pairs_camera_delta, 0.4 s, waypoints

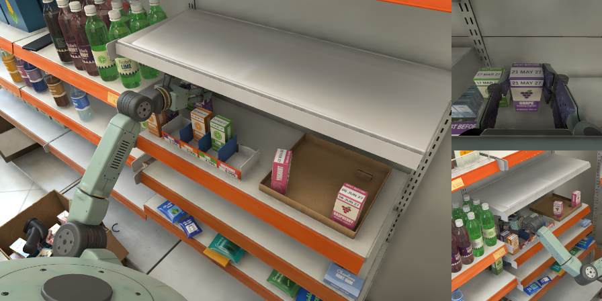R -81 -192 1023, 61 -32 73, 78 39 -48, 51. Base. Camera 1417, -4 -75 -67

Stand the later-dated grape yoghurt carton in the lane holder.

position x=-53 y=+26 z=-74 rotation rx=+0.1 ry=-0.3 rz=-0.7 grip=-2 | base forward=+0 left=+0 turn_left=+0.0
